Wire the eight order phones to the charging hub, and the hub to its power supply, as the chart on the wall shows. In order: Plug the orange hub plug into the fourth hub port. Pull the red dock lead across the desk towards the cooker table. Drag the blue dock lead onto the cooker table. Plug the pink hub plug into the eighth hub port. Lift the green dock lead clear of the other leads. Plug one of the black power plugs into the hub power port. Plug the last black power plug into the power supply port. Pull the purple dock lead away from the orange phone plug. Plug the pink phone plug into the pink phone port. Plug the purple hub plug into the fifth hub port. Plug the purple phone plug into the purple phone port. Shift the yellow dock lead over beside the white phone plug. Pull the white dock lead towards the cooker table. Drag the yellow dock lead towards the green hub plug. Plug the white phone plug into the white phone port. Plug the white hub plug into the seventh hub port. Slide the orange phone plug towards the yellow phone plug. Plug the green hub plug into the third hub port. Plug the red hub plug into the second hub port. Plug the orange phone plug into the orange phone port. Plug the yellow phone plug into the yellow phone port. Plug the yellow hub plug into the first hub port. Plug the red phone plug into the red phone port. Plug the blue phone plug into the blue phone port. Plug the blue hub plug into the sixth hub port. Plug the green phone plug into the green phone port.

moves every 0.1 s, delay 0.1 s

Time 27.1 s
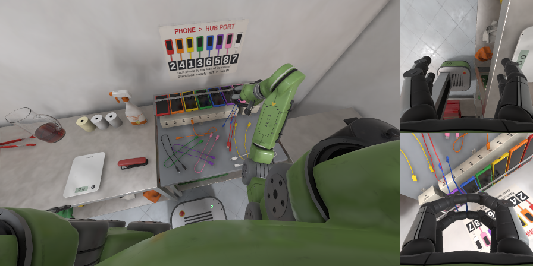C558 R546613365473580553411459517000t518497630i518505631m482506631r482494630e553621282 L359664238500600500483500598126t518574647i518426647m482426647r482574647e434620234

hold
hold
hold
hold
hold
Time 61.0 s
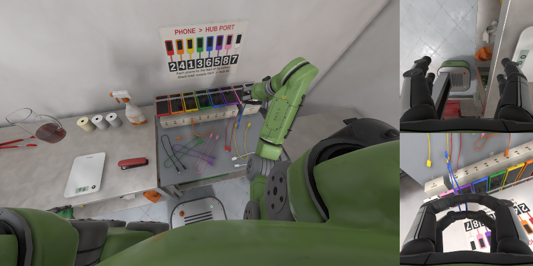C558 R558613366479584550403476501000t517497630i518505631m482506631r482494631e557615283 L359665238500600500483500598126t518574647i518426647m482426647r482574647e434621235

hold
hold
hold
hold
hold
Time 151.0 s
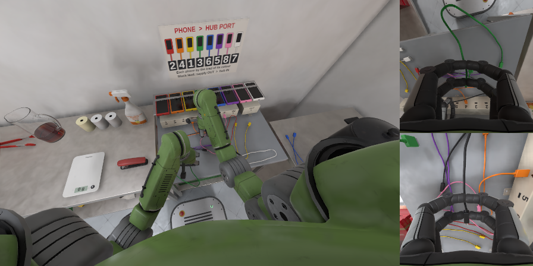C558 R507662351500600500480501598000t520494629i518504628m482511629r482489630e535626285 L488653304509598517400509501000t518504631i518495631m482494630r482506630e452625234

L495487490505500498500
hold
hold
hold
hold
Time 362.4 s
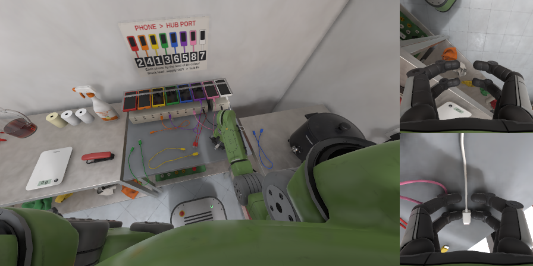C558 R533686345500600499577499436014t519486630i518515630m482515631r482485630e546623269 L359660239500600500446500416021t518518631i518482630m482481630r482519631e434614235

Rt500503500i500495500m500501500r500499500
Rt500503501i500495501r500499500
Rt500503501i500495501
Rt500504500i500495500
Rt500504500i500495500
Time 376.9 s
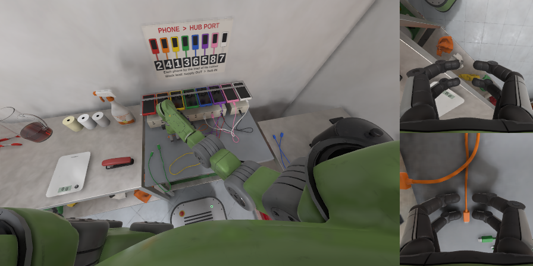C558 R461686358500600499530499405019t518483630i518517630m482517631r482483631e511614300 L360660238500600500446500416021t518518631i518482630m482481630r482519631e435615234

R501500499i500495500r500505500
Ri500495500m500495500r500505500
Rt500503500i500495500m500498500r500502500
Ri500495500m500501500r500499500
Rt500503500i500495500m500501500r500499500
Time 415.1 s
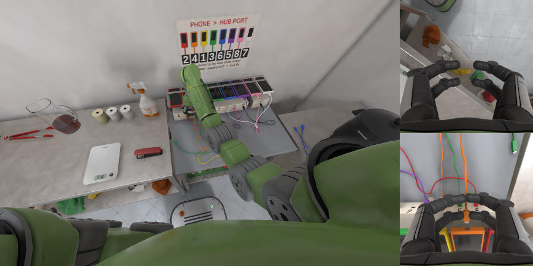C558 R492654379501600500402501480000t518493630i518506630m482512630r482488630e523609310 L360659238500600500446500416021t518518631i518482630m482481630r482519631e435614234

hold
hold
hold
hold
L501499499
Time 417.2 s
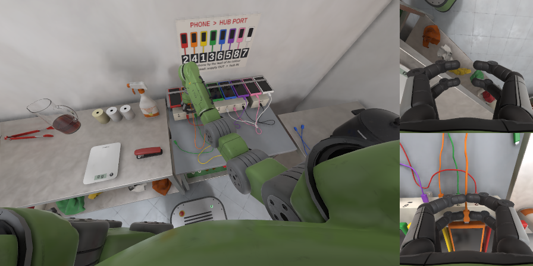C558 R490654384500600500402500480000t518493630i518506630m482512630r482488630e521606315 L359659239500600500446500416021t518518631i518482630m482481630r482519631e434615235

hold
R501499504
R501498505
R501498505
hold
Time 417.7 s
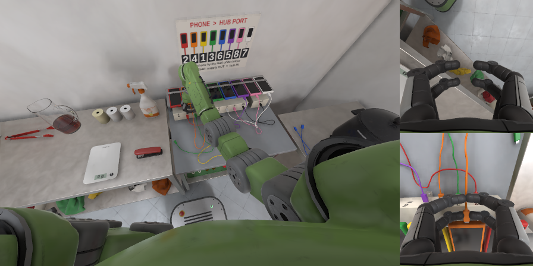C558 R490654385500600500402500480000t518493630i518506630m482512630r482488630e521605316 L359659239500600500446500416021t518518631i518482630m482481630r482519631e434615235

hold
R501498505
R500497507
R500497508
R501497506
R501496506
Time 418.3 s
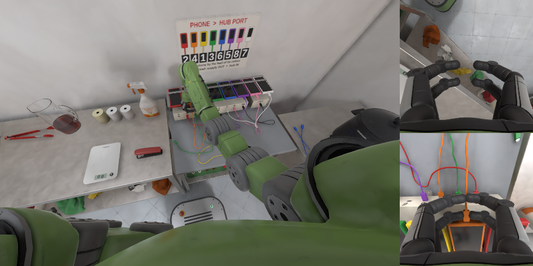C558 R490654386500600500402500480000t518493630i518506630m482511630r482488630e521604317 L359659239500600500446500416021t518518631i518482630m482481630r482519631e434615235

hold
hold
R500497507r500534470
hold
hold
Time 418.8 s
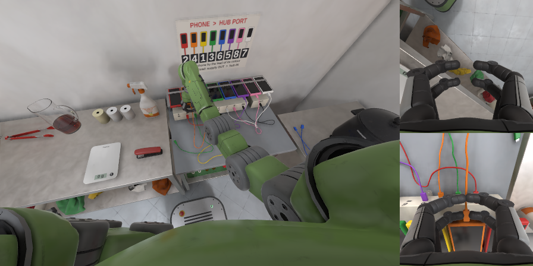C558 R490654387500600500402500480000t518493630i518506630m482511630r482488630e520604318 L359659239500600500446500416021t518518631i518482630m482481630r482519631e434615236

hold
R501496503
R502496499t501523480r500533471
R502497498t501516486i500475477m500474479r500526479
Rt501502495i500494493m500490493r500510493
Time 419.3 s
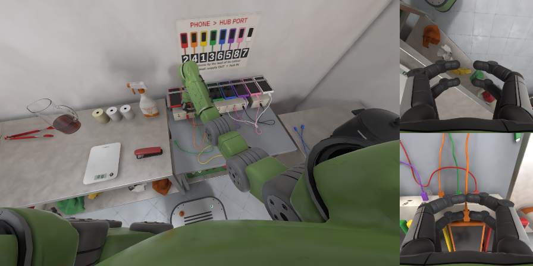C558 R490654385500600500402500480000t518493630i518506631m482512630r482488630e521605316 L359659239500600500446500416021t518518631i518482630m482481630r482519631e434614234

Rt500491500i500510499m500504500r500496500
Rt500489500i500512499m500506500r500494500
Rt500489502i500514501m500507500r500493500
Rt500496501i500506502m500505501r500496501
Ri500501501m500501501
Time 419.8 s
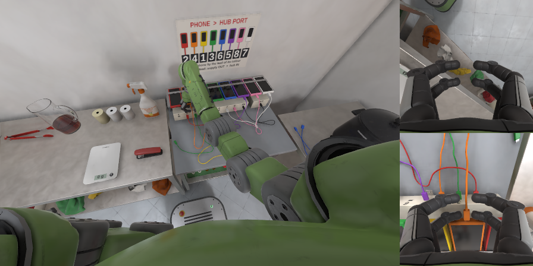C558 R490653385500600500402500480021t519481630i518518630m482517630r482482630e521605316 L359659238500600500446500416021t518518631i518482630m482481630r482519631e434614234

Rr500501500
Rt500501500m500499500r500501500
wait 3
R502496498
R502492494
R504487485
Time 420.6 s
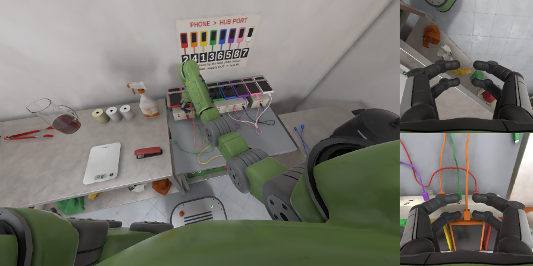C558 R490652385500600500402500480019t518482631i518518631m482518631r482482631e521605315 L359659238500600500446500416021t518518631i518482630m482481630r482519631e434614234

R507486476500501500500
R514493468500507500500
R521503464499516500500
R528511468499528500500
R532516474499538500500
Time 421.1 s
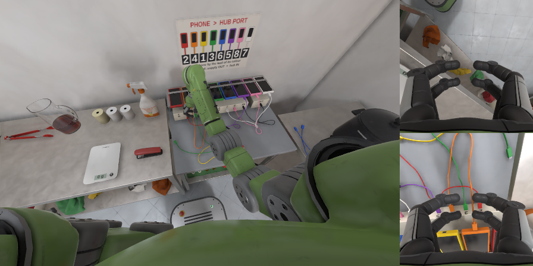C558 R497649371500600501400500496019t518482631i518518631m482518631r482482631e526611305 L359659238500600500446500416021t518518631i518482630m482481630r482519631e434614235

R535518477499543500500
R536519477499543500500
R537520477499543500500
R537521477499544500500
R537522476499544500500
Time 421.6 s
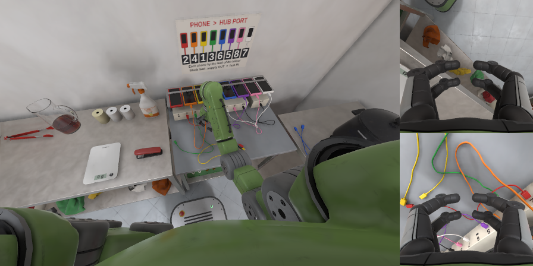C558 R515659358500600501426499568019t518482631i518518631m482518631r482482631e536624291 L359659238500600500446500416021t518518631i518482630m482481630r482519631e434614234

R536521477499543499500
R535521477499543499500
R534521478499542500500
R529521482499535500500
R522519486499525500500
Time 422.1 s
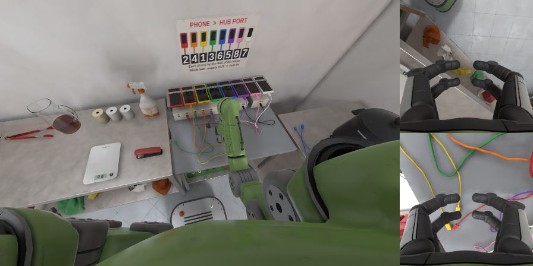C558 R534671346500600500497500600019t518482631i518518631m482518631r482482631e544635277 L359659239500600500446500416021t518518631i518482630m482481630r482519631e434614235

R512511492500513499500
R504503497500505499500
hold
R500500499
hold
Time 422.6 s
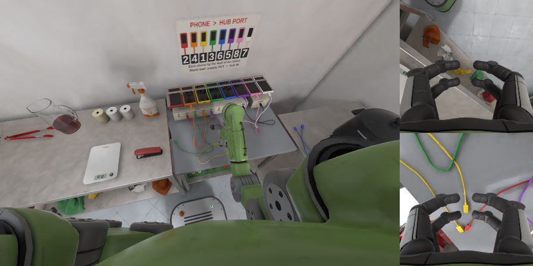C558 R538675344500600500514500599019t518482631i518518631m482518631r482482631e546639273 L359659239500600500446500416021t518518631i518482630m482481630r482519631e434614235

hold
R503509499
R505520498500499500500
R506524497
R507521498
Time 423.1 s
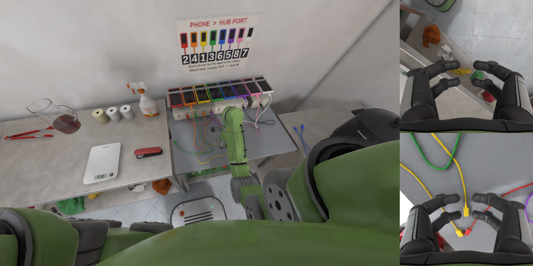C558 R539680343501600499513500599019t518482631i518518631m482518631r482482631e546641272 L359659239500600500446500416021t518518631i518482630m482481630r482519631e434615235

R507513498
R506505498t500502500i500497500m500497500r500503500
Rt500504500i500495500m500495500r500505500
R502501498t500504500i500495500m500495500r500505500
Rt500504500i500495500m500495500r500505500
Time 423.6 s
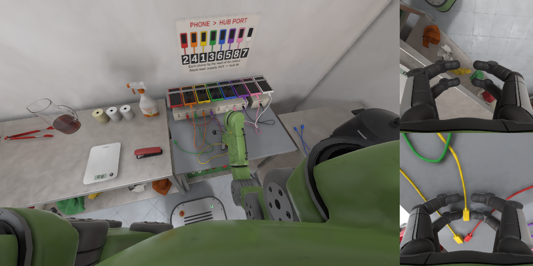C558 R541685343500600500513500599013t518485631i518514631m482514631r482486631e547643269 L359659239500600500446500416021t518518631i518482630m482481630r482519631e434615235

Rt500503500i500495500m500495500r500505500
Rt500503500i500495500m500500499r500500499
Rt500504500i500495500m500501499r500499499
Rt500504500i500495500
Rt500504500i500496500
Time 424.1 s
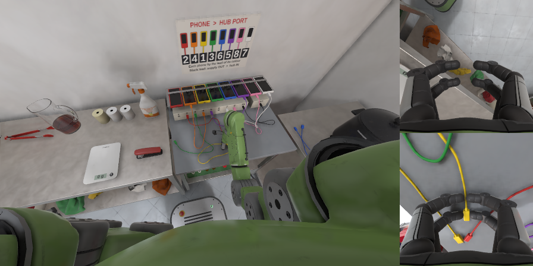C558 R542685343501600500513500599000t518491630i518507630m482514630r482487630e547644269 L359659239500600500446500416021t518518631i518482630m482481630r482519631e434615235

Rt500504500i500495500
Rt500504500i500495500
Rt500504497i500493496m500493497r500507497
Rt500514489i500479483m500479487r500521487
Rt500522481i500469470m500469475r500531475
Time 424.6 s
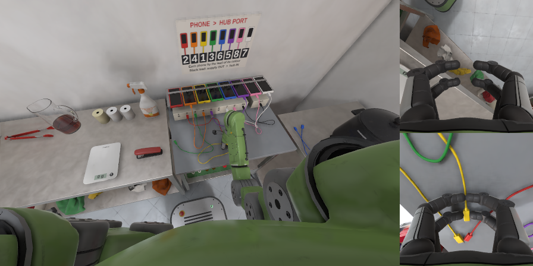C558 R542685343500600500513500599000t519492631i518506631m482512630r482488630e547643269 L359659239500600500446500416021t518518631i518482630m482481630r482519631e434615235

Rt500524478i500467466m500468471r500533471
Ri500467467
Rm500467472
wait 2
Ri500467467m500467471
R500499500
R500491500
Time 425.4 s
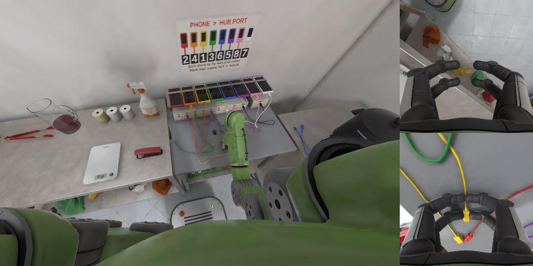C558 R542685343500600500513500599000t519493631i518505630m482512630r482488630e547644269 L359659239500600500446500416021t518518631i518482630m482481630r482519631e434615235

R500482501500498500500
R502475507500489500500
R505472514500479500500
R508472521500469500500
R509474526500462500500
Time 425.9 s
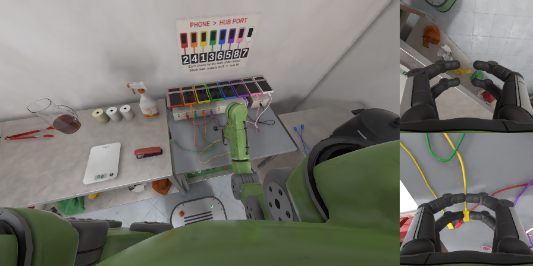C558 R543674347501600500491500600000t519493631i518505630m482512630r482488630e547640274 L359659239500600500446500416021t518518631i518482630m482481630r482519631e434614235

R505474529500459500500
R500473529500458500500
R496472528500458500500
R494472528501459500500
R493473527501461500500
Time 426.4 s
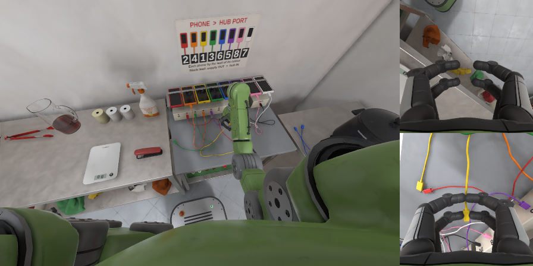C558 R543660363500600499425501566000t519493631i518505630m482512630r482488630e547626289 L359659239500600500446500416021t518518631i518482630m482481630r482519631e434614234

R494477523500465500500
R497486514500479500500
hold
R501499499
R501499498501500501500
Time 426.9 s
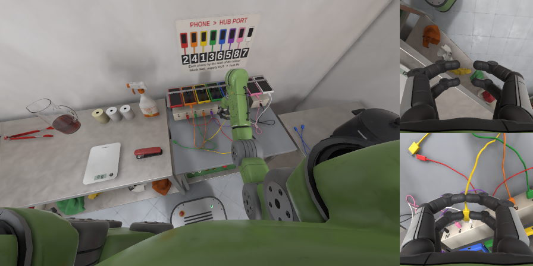C558 R541653371501600499405501531000t519493631i518505630m482512630r482488630e545616299 L359659238500600500446500416021t518518631i518482630m482481630r482519631e434614234

hold
hold
R515499501500503500500
R529498503500507500500
R537498504500508500500
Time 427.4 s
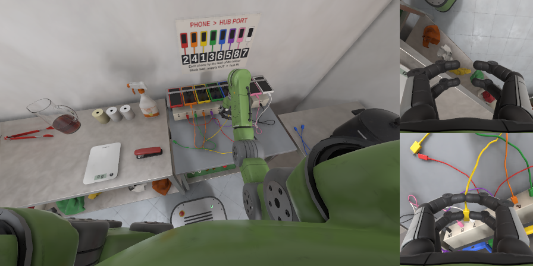C558 R545652372500600500406500534000t519493631i518505630m482512630r482488630e547616299 L359659238500600500446500416021t518518631i518482630m482481630r482519631e434614235

R538498503500508500500
R536498503500508500500
R531498503500507499500
R519498501500504499500
hold
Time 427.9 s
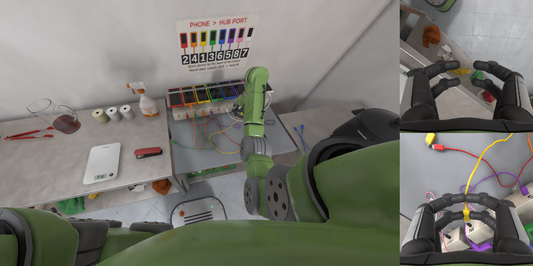C558 R562652374500600500411500546000t519493631i518505630m482512630r482488630e553615302 L359659238500600500446500416021t518518631i518482630m482481630r482519631e434614234

hold
Re498487494
hold
hold
B499504500
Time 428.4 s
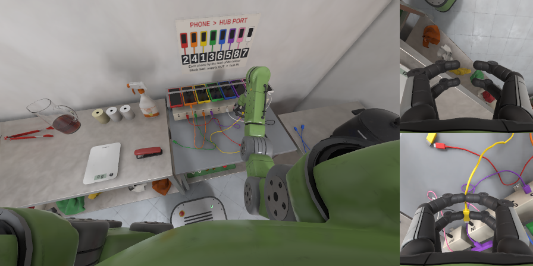C558 R563652374500600500412500547000t519493631i518505630m482512630r482488630e554615302 L359659238500600500446500416021t518518631i518482630m482481630r482519631e434614234

B495515500
B491530500
B488541500
B487545500
B488540501
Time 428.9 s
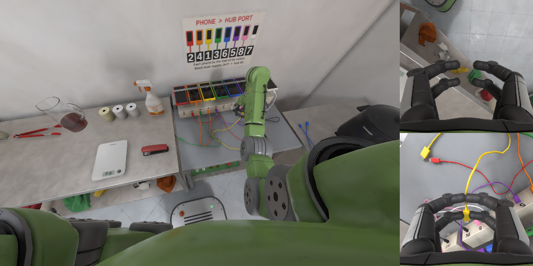C558 R562652373500600500412500547000t519493631i518505630m482512630r482488630e555615302 L358658238499600500446500416021t518518631i518482630m482481630r482519631e434615235

B491528501
B496512500
hold
hold
hold
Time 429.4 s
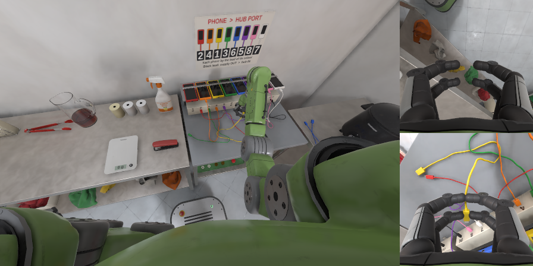C558 R564652374500600500412500547000t519493631i518505630m482512630r482488630e555615302 L360658239500600500446500416021t518518631i518482630m482481630r482519631e435614235

hold
R494496496
hold
hold
hold
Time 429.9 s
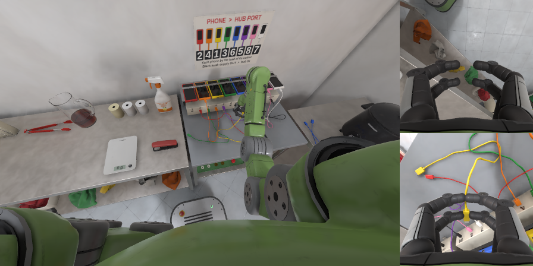C558 R563651374501600500412501547000t519493631i518505630m482512630r482488630e555615302 L360659239500600500446500416021t518518631i518482630m482481630r482519631e435615235

hold
hold
R485497507500489500500
R468494515500477500500
R459493521500471500500
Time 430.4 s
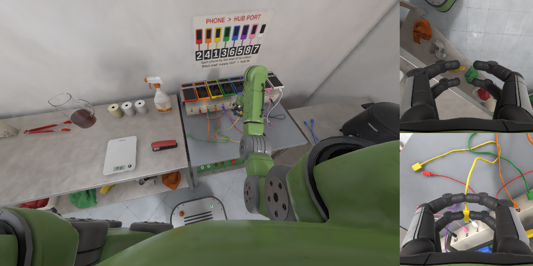C558 R559651376500600500407501537000t519493631i518505630m482512630r482488630e553614303 L359659238500600500446500416021t518518631i518482630m482481630r482519631e434614235

R457494523501469501500
R458496526501467501500
R461500527501469501500
R472508527501481501500
R484513524501493500500
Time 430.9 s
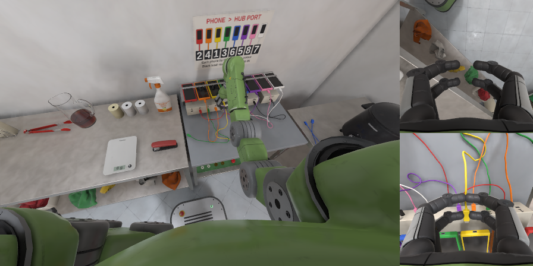C558 R537650390500600499402500482000t519493631i518505630m482512630r482488630e544607314 L359659238500600500446500416021t518518631i518482630m482481630r482519631e434614234

R493510514
hold
hold
hold
R501499499501500501500
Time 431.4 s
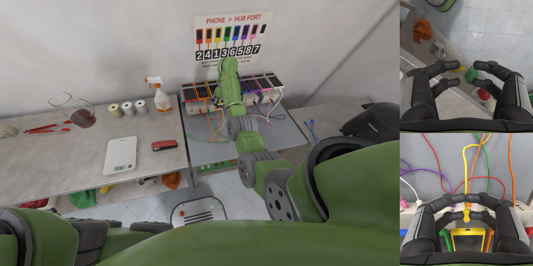C558 R534654395500600499402500479000t519493631i518505630m482512630r482488630e542606320 L359659238500600500446500416021t518518631i518482630m482481630r482519631e434614234

R501499500
R501499501
R499499505
R498499509
R498499509
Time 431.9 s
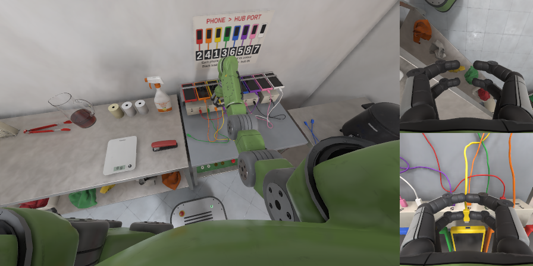C558 R534654397499600500402499479000t519493631i518505630m482512630r482488630e542605321 L359659238500600500446500416021t518518631i518482630m482481630r482519631e434614234

R499499506
hold
R500498500
hold
hold
hold
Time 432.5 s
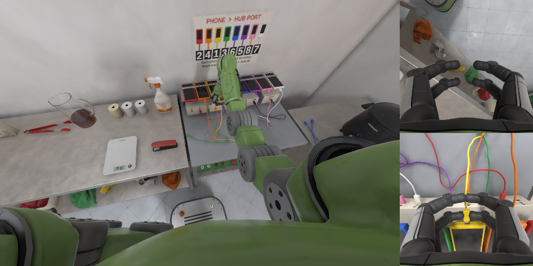C558 R533654399499600500402499479000t519493631i518505630m482512630r482488630e541602323 L359659238500600500446500416021t518518631i518482630m482481630r482519631e434614234

R500500501t499524478
R499500502
R499500503
R499499503t501523479
R500499503t501523481i500468469
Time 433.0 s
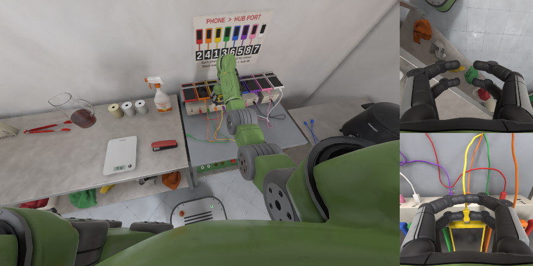C558 R533654401499600500402499479000t517494629i518504629m482512630r482488630e541602325 L359659238500600500446500416021t518518631i518482630m482481630r482519631e434615235

hold
Rt501523480i500468468
Rt501523479r500534470
hold
Ri500467466
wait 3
R499498505
R499498507
